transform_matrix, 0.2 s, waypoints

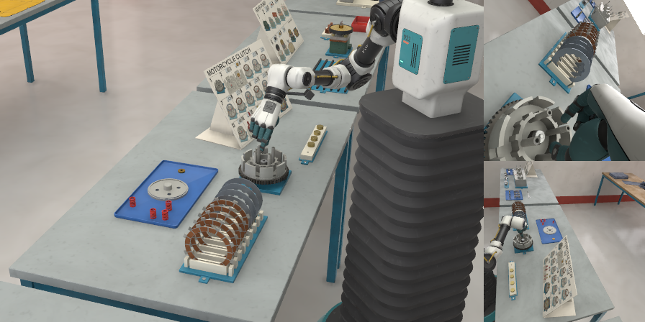R 371 -272 130, 16 -8 -98, 66 75 5, 18, tips 15 24 124, 15 70 125, 6 43 74, -10 40 69, -22 39 60. Base. Camera 1212 1389 1054, -37 -80 -47, -91 41 1
matrix: -0.734 0.659 0.163 0.371 0.656 0.750 -0.080 -0.272 -0.175 0.049 -0.983 0.130; gripper: 0.018; thumb: 0.015 0.024 0.124; index: 0.015 0.070 0.125; middle: 0.006 0.043 0.074; ring: -0.010 0.040 0.069; little: -0.022 0.039 0.060
base: 0.000 0.000 0.000

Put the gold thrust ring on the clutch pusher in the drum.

matrix: -0.734 0.659 0.161 0.370 0.656 0.750 -0.078 -0.271 -0.172 0.049 -0.984 0.148; thumb: 0.015 0.023 0.124; index: 0.015 0.069 0.125; ring: -0.010 0.040 0.067; little: -0.021 0.039 0.060
